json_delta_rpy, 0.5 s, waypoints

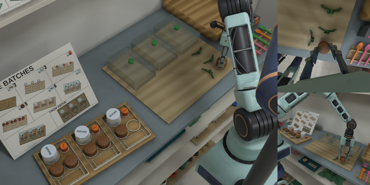R 400 -374 73, 0 0 -100, 45 -89 0, 48. Base. Camera -168 673 1251, 46 -42 -79, -67 -74 0

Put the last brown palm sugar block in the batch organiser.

{"arm": {"position": {"x": 11.0, "y": 187.9, "z": 23.0}, "rotation": {"roll": 0.2, "pitch": 0.5, "yaw": 8.2}, "grip": 0.32}}
